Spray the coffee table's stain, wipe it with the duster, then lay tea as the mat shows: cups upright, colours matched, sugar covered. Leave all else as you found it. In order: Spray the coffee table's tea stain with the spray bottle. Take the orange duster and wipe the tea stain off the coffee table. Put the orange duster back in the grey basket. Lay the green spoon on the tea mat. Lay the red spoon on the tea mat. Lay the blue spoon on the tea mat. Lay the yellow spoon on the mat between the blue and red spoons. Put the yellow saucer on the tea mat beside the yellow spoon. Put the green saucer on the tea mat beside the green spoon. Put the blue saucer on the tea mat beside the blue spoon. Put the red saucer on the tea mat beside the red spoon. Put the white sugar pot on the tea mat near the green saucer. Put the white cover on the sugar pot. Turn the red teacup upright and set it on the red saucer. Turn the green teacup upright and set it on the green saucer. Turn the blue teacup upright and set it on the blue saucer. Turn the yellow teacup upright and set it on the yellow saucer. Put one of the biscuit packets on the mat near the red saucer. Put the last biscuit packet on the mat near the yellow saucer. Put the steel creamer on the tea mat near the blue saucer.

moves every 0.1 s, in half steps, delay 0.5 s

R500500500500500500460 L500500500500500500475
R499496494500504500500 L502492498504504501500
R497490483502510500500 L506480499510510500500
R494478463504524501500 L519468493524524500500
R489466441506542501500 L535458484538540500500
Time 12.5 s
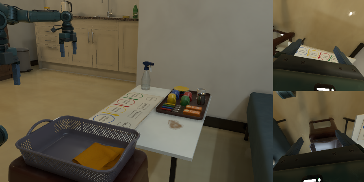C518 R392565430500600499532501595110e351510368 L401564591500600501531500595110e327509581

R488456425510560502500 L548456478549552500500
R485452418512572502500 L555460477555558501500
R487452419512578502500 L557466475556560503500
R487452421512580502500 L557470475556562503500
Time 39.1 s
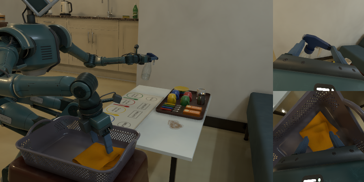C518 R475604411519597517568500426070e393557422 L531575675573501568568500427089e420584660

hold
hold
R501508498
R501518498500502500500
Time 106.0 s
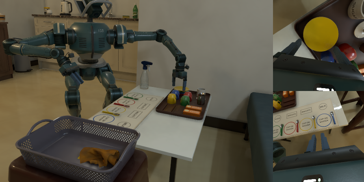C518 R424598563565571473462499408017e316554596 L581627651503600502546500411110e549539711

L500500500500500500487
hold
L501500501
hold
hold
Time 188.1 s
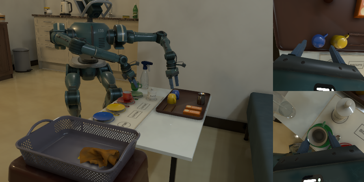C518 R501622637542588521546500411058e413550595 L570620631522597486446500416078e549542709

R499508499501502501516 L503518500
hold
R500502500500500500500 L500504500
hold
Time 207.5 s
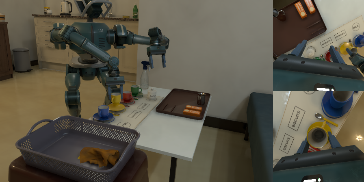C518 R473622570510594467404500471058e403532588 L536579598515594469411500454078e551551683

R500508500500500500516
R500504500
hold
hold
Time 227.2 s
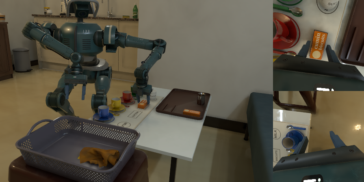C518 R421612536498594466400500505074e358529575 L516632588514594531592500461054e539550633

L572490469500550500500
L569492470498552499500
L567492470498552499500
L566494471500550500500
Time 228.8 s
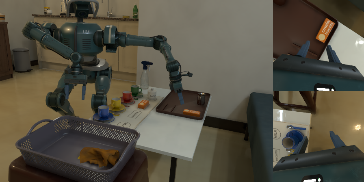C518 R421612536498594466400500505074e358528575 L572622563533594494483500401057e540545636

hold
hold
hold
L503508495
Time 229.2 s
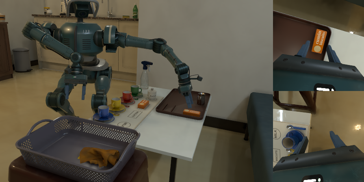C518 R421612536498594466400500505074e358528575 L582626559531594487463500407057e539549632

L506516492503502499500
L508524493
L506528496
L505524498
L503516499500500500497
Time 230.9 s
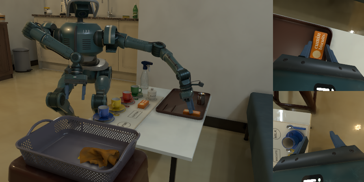C518 R421612536498594466400500505074e358529575 L584633557532594487461501408045e538554628

L498492499
L497484501
L496476503
L496474503
L496474500
L497480501
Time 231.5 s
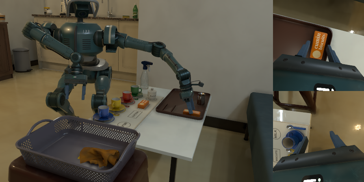C518 R421612536498594466400500505074e358529575 L584633557532594487461501408056e538554628

L499488502
hold
hold
hold
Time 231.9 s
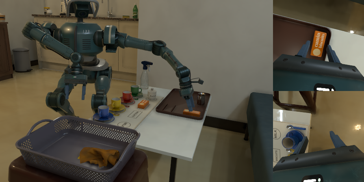C518 R421612536498594466400500505074e358529575 L584629557532594487461501408056e538552630

hold
L501510498497500501500
L501518498
L504526497
L505528498
L504524500
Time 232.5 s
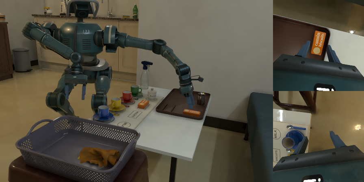C518 R421612536498594466400500505074e358529575 L583626558532594487461501408056e539551631

L503514499500500500497
L501508498
L500504500500500500497
hold
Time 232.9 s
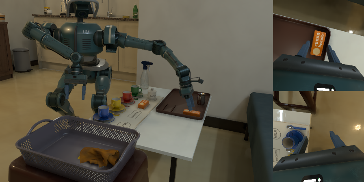C518 R421612536498594466400500505074e358528575 L583628557531594486461499408056e538552630

L502500501500500500497
hold
L500498500500500500497
hold
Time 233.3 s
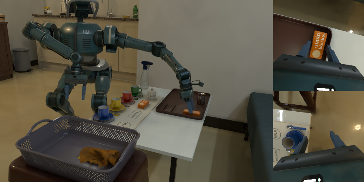C518 R421612536498594466400500505074e358528575 L584633557531594486461499408053e538554629

L500500500500500500497
hold
L500500500500500500497
hold
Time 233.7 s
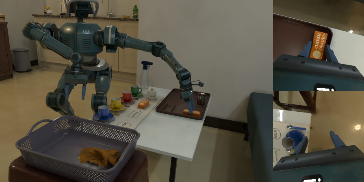C518 R421612536498594466400500505074e358528575 L584633557531594486461500408047e538554629

L500498500
L500488500
L496474500500496500500
L476460500500486500500
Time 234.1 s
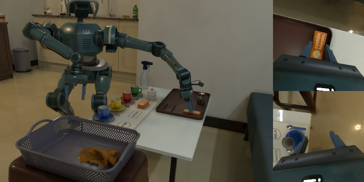C518 R421612536498594466400500505074e358528575 L584633557531594486461499408042e538554629

L452454500500474500500
L429460500500462500500
L415472498500456500500
L412484499500452500500
L416490501500452500500
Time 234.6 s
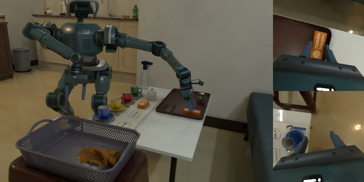C518 R421612536498594466400500505074e358529575 L584630557531594487462499408042e538553629

L416494501502452501500e494508475
L419498500501452503500e492510470
L423498499499452502500e490518469
L422502501500452500500
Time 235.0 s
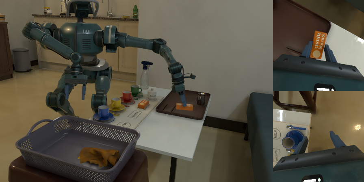C518 R421612536498594466400500505074e358529576 L570622557534594494486499401042e539550631

L420504500500452500500
L421504499500450500500
L421504499502450501500
L419506500502452501500
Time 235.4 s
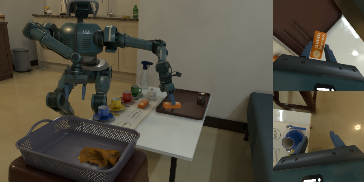C518 R421612536498594466400500505074e358529575 L553620557534594506520499402042e538551627

L415508498500452500500
L410512498500452500500
L406516498499454502500
L409522497500458500500
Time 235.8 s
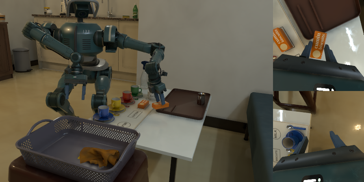C518 R421612536498594466400500505074e358529576 L536621557530594517553499415042e535557620

L428528497500468500500
L453534498500478500500
L478532501500488500500
L491528500
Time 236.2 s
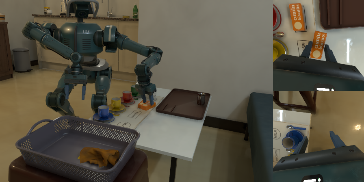C518 R421612536498594466400500505074e358529576 L518623557522594526579499439042e531562613

L500520500
L501514498499500502512
hold
L500502500
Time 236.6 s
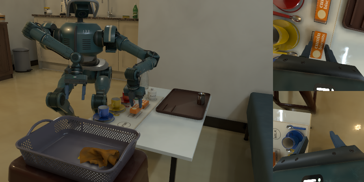C518 R421612536498594466400500505074e358529576 L503628556515594531592499460042e526568608

hold
hold
hold
L499488497
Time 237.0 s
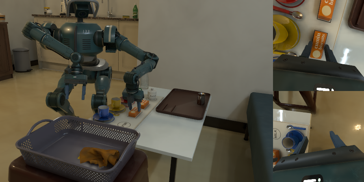C518 R421612536498594466400500505074e358529576 L502633556514594531592499462042e525570607

L504472497
L522456506501504498500e516472508
L549450518503506499500
L580456533503510499500
L603466544504512497516
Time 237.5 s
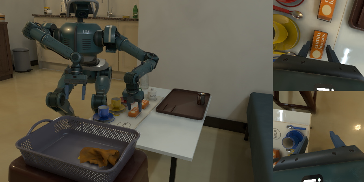C518 R421612536498594466400500505074e358529575 L502633556513594531592499462054e525570608

L613476551506516496500
L616480554506518496500
L615482551504518495500
L617482552504518495500
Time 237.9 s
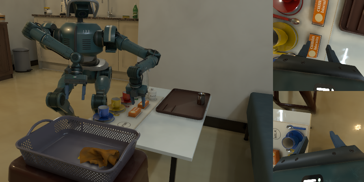C518 R421612536498594466400500505074e358529575 L506625558515594531592499460054e528565610

L617484552506518496500
L616486554506520496500
L617488552504520495500
L619490553504520495500
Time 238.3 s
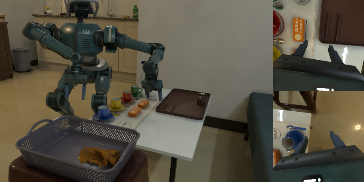C518 R421612536498594466400500505074e358529576 L533619569521592532586499448070e536556622

L619492553504520495500
L614494553504518495500
L614498553504518495500
L611502552504516495500
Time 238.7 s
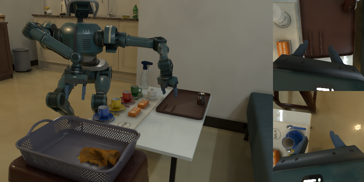C518 R421612536498594466400500505074e358529576 L557616580528590533578499437070e540547634

L603506548504514495500
L583512539504510497500
L557516524501506498500
L531516514501504498500
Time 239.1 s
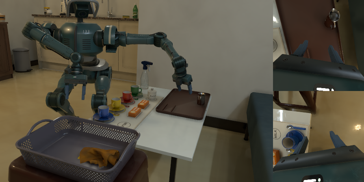C518 R421612536498594466400500505074e358529576 L582614592535588531568499427070e540540641

L513510506
hold
hold
hold
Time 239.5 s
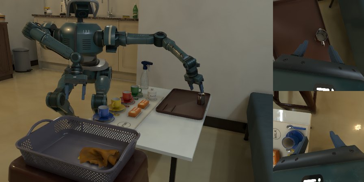C518 R421612536498594466400500505074e358529576 L601615600539587531562500421070e540539642

hold
L502506501500498500500
L506516501499494502500
L510528502499488502500
L513536506500486500500
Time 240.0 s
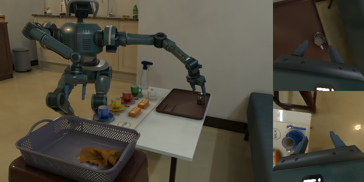C518 R421612536498594466400500505074e358529576 L605618602540586530560500420070e540541641

L515540509500490500500
L516540512
L513534510
L509528509500500500475
L506518505
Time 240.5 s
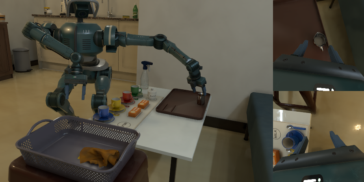C518 R421612536498594466400500505074e358529576 L606620602539587531563500422070e540544638

L505512504
L503506504
hold
L500504500
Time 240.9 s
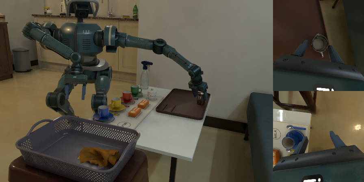C518 R421612536498594466400500505074e358529576 L609629605536587534567500426070e539551634

hold
hold
hold
L500490500
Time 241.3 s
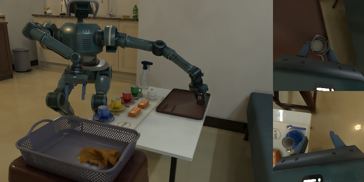C518 R421612536498594466400500505074e358529576 L610632606536587534568500426051e539553632

L495476497500502500500
L475458482500506500500
L448452465500510500500
L423460447500514500500
L406472436500516500500
L397484428500520500500
L395488427500522500500
L397492428501524503500
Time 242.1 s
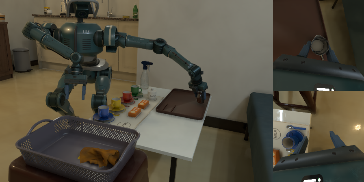C518 R421612536498594466400500505074e358529576 L609628605537587533567500425050e540549635

L395494427501526503500
L395496427500526500500
L393498426500526500500
L397500428500526500500e491536454
